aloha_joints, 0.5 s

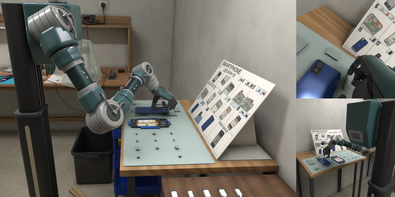R joints 29 17 -58 110 4 -89 62, 478 52 877, 0 7 -100, 100 -1 0, 29, tips 16 17 107, 16 77 108, 6 43 74, -10 40 66, -21 39 59. Torso joints 765. Base. Camera 308 -979 1306, 9 94 -33, 100 -8 2
[0.511, 0.296, -1.004, 1.913, 0.061, -1.552, 1.083, 0.30, 0.016, 0.017, 0.107, 0.016, 0.077, 0.108, 0.006, 0.043, 0.074, -0.010, 0.040, 0.066, -0.021, 0.039, 0.059, 0.765, 0.000, 0.000, 0.000]

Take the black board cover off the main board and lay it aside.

[0.416, 0.563, -0.920, 2.075, 0.154, -1.447, 1.044, 0.30, 0.016, 0.017, 0.107, 0.015, 0.077, 0.108, 0.006, 0.043, 0.074, -0.010, 0.040, 0.066, -0.021, 0.039, 0.059, 0.765, 0.000, 0.000, 0.000]
